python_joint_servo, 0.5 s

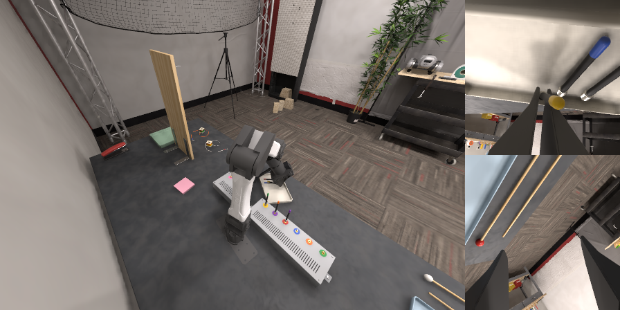R joints -9 -27 125 35 81 30, 363 -298 176, 74 4 -67, 37 81 46, 75. L joints -22 6 124 31 59 -54, 385 372 21, 46 -37 -81, 61 79 -2, 8. Camera -112 70 656, 44 63 -64, 82 -57 0
right.servo_j([-0.154, -0.475, 2.181, 0.612, 1.415, 0.528])
right.gripper.move(0.075)
left.servo_j([-0.390, 0.104, 2.169, 0.533, 1.030, -0.946])
left.gripper.move(0.008)

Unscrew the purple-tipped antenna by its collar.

left.servo_j([-0.390, 0.107, 2.177, 0.511, 1.030, -0.944])
left.gripper.move(0.023)
